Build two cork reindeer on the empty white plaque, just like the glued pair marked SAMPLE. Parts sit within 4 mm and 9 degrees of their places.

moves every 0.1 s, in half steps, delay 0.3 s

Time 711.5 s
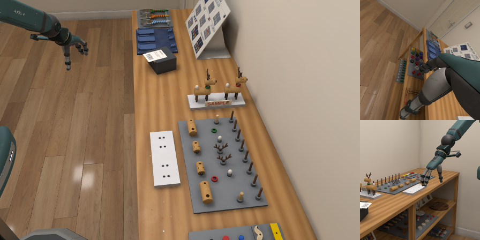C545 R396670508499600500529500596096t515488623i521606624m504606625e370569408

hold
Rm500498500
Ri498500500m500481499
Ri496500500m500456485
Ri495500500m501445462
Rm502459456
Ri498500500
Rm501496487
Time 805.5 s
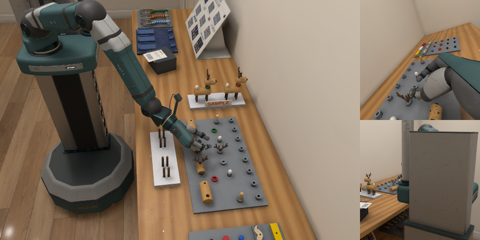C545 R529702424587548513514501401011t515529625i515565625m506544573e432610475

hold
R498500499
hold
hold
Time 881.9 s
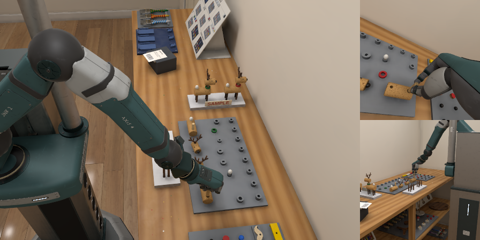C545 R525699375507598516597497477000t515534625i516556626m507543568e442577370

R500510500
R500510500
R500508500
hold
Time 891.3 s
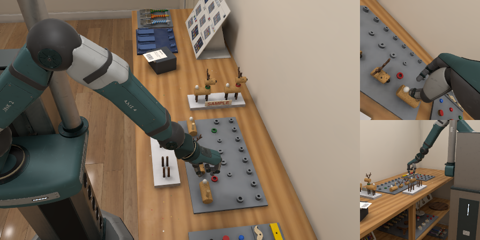C545 R524693387502600498599499512013t516527624i515566625m507544570e438573376

hold
Rm500500501
Rt499496501i499506501m500500501
Rt499484502i499518502
Rt500473501i500527500
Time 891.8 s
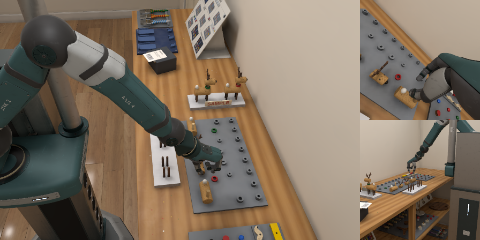C545 R524691387502600498599499512014t516527624i515567626m506544573e437572376

Rt501470499i501531497m500499501
Rt501475497
hold
hold
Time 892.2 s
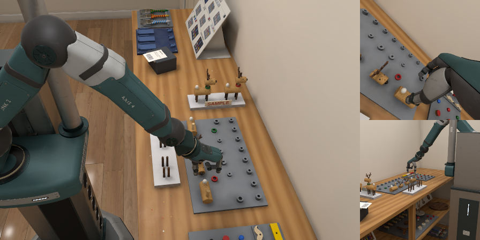C545 R524692387502600498599499512052t515502626i515594626m506544574e437573376

hold
Ri500501500
Rt499508501i499493501
R507506504t500516501i500483499
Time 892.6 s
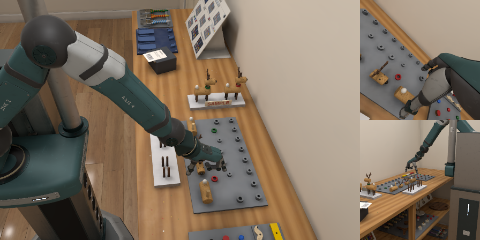C545 R524692387502600498599499512072t516488623i516605624m506543574e437573376

R516512509503502499500t500515499i500484498
R522520513505504499500t500512494i500487489
R524526514505506499500t500511487i501488484
R523536516507506500500t500510485i501489487
R523544516507506500500t501511488i501490493
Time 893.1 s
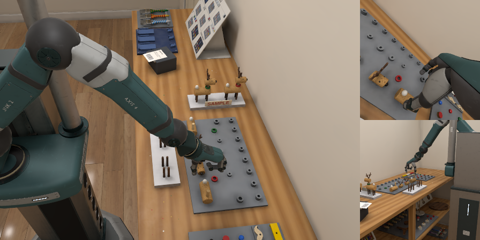C545 R527695389502600500599498510042t516507621i515584618m506543574e440575376

R521546512t500506496i499502500
R514546508503502499500t500503498i500499499m500500498
R509542505503502499500t501504499i501497500m500501500
R505536503t500501498i500496499m500500501
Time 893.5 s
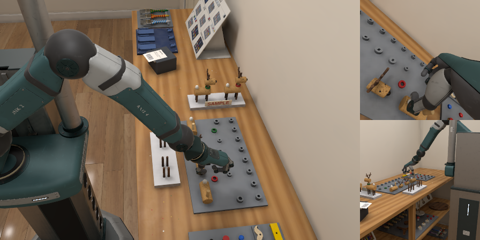C545 R532703392502600504600498507026t516518608i516574608m506543574e447582378

R502530504t500504499i500496500m500500501
R501524503t500501499i500498499m500500499
R500514500t500501500i500499500m499500500
Rt500499500i500498499m500500499
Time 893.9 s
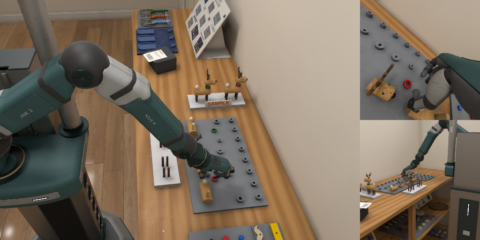C545 R533711393502600505600498506022t516521606i517572608m506544574e451588379

R500500500t500501500i500500501m500500501
Ri500501500
R499502502i500501500
R499512509
R502524517502500501500
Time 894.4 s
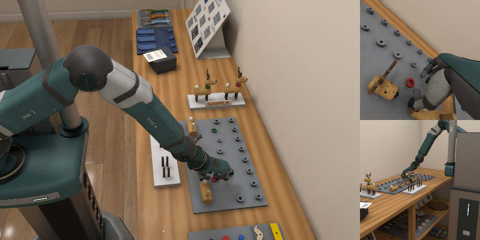C545 R533713393502600505600498506020t516523606i517571608m506544574e452590379

R503530515
R500528507
R499518502
hold
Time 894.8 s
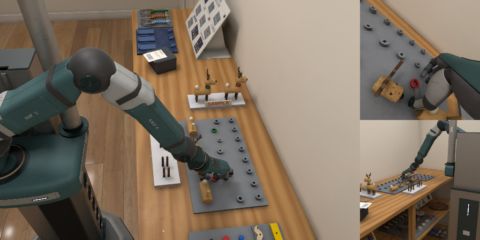C545 R534718396501600506600498506019t516523606i517571607m506544575e454593380

hold
R500504500t501504500i500495500
R500506500
R500508500
Ri500495500
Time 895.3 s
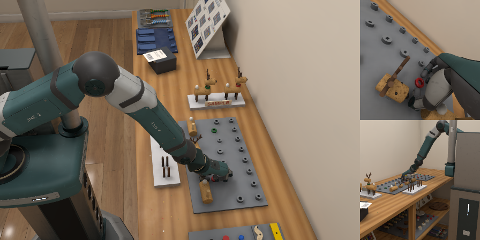C545 R533719396502600506600498506019t516523606i517571607m506544575e455595381

Rt501504501
Rt501501501i501495500
R500508500t500499500i500495500
Ri500495500
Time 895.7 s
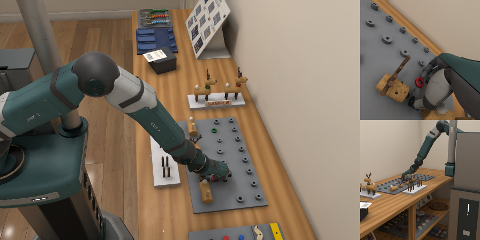C545 R533719396502600506600498506015t516524606i517565607m506544575e455595381

Ri500495500
Rt500499501
Ri500495500
Ri500499500
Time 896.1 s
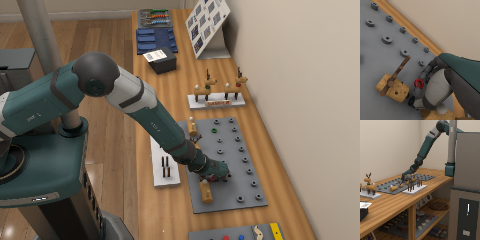C545 R534719396502600506600498506014t516523606i518560608m506544574e455595381

R498510499t500502500i500498499m500500499
Rt501504499i501498498m500500497
Rt501503500
R500508500t500503500i500497499m500500497
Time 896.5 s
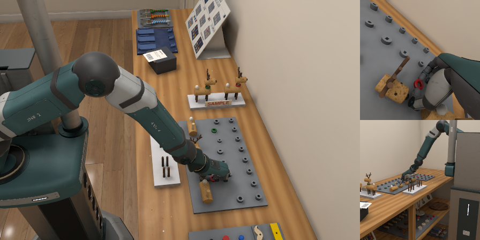C545 R534719396502600506600498506013t516524606i518559607m506544574e455595381

Rt500502500m500500497
hold
Rm500500497
hold
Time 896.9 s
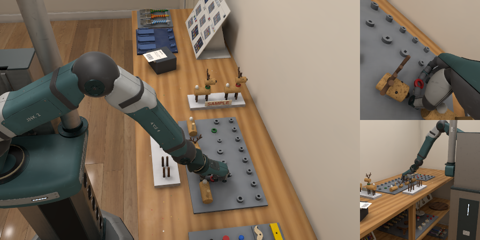C545 R533719396501600506600498506011t517526606i518559607m506544570e455595381

Rm500500497
R502500501500500500500
Rm500500497
R501492498
R499478497
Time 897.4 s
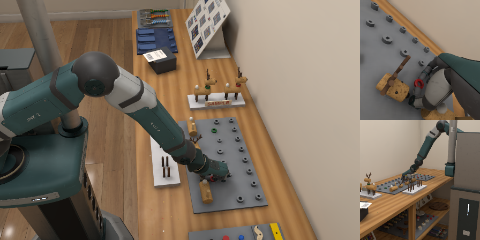C545 R533719396501600506600498506011t517526606i518559608m506544566e455595381

R499458495
R495440488
R488428472500504500500
R479428449500510500500
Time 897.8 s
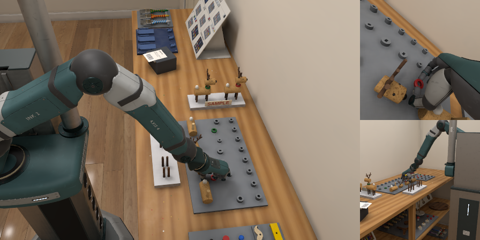C545 R533713395502600506600498506011t517526606i518559608m506544564e453591380

R475440432500512500500
R473464427500512500500
R475486435500512500500
R482504451500508500500
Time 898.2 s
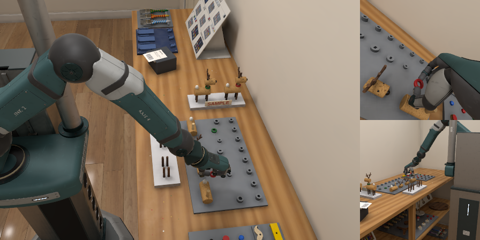C545 R529699384503600506600497499011t517526606i518559608m506544564e445580375

R490510466500506500500
R494506483
R498502492
hold
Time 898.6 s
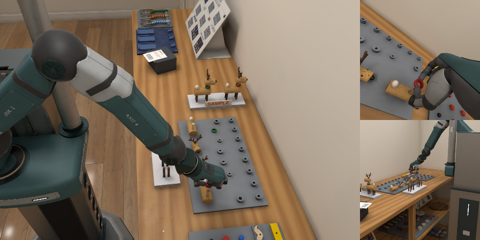C545 R526700375503600505600497493011t517526606i518559608m506544564e443577371

hold
R500500500
hold
R499498502507508500500
R497496501514520499500
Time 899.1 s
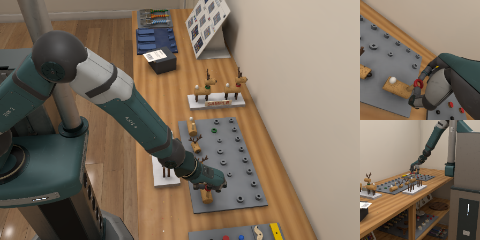C545 R526700375503600505600497493011t517526606i518559608m506544564e443577370

R496496500519526499500
R497496501519526499500
R499496502512516500500
R500498500504506500500
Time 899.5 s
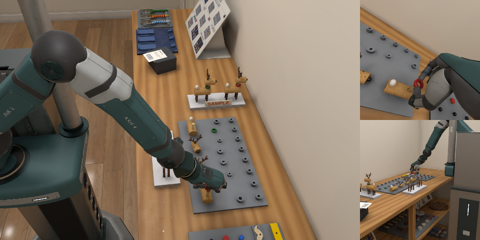C545 R525699375505599515598498479011t517526606i518559608m506544564e442577370

hold
hold
hold
R497504501499498502500
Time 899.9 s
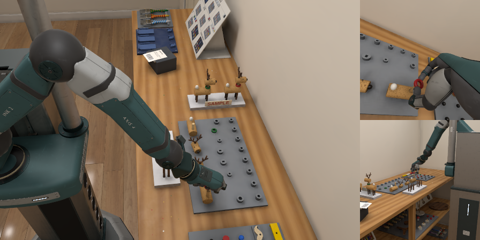C545 R525699375506598519597499474011t517526606i518559608m506544564e442577370

R497508501496496502500
R500510500496494502500
R502510501496496502500
R500510500498498503500
R498510499
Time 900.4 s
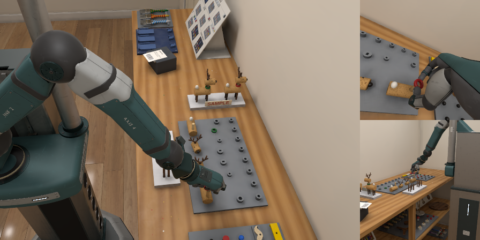C545 R525700375504598517597500476011t517526606i518559608m506544564e443577370

R498512499
R499512502
R500510500
R500510500
